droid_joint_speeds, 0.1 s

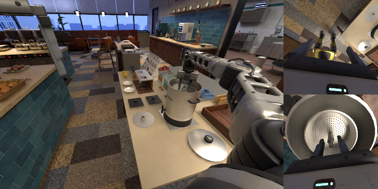R joints 89 71 -87 43 -91 91 -148, 413 -648 249, 1 0 -100, -86 -51 -1, 42. L joints 141 11 -99 83 -41 98 -109, 342 -2 532, 0 0 -100, 0 -100 0, 110. Torso joints 481. Base. Camera 109 -56 594, 65 -53 -54, -63 -78 0

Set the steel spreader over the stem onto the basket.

[0.48, -0.08, 0.10, 0.01, -0.29, 0.50, 0.06, 0.61, 0.00, 0.00, 0.00, -0.01, 0.00, 0.00, 0.00, 0.00, 0.000, 0.000, 0.000, 0.00]
